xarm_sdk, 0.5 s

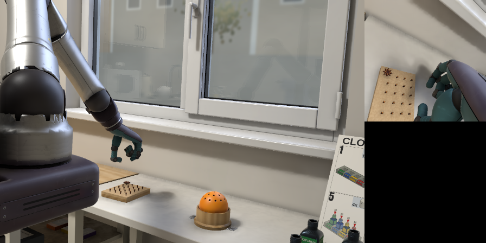R 562 224 116, 0 0 -100, 95 -32 0, 17, tips 17 24 106, 17 70 108, 6 43 74, -10 40 66, -21 39 60. Base. Camera -366 -612 410, 82 56 -12, 56 -82 5
arm.set_servo_cartesian([561.8, 223.6, 116.4, 180.0, 0.3, 71.6])
arm.set_gripper_position(154)
arm.move_thumb(16.7, 24.2, 106.1)
arm.move_index(17.0, 69.7, 107.8)
arm.move_middle(6.0, 43.4, 74.1)
arm.move_ring(-9.9, 40.0, 66.2)
arm.move_little(-20.8, 39.1, 59.5)
base.move(0.0, 0.0, 0.0)

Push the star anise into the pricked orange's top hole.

arm.set_servo_cartesian([579.3, 237.6, 101.4, 180.0, 0.3, 71.6])
arm.set_gripper_position(156)
arm.move_thumb(16.5, 24.1, 106.1)
arm.move_index(16.9, 69.5, 107.7)
arm.move_middle(6.0, 43.4, 74.2)
arm.move_ring(-9.2, 40.1, 66.3)
arm.move_little(-20.5, 39.1, 59.6)
base.move(0.0, 0.1, 0.0)
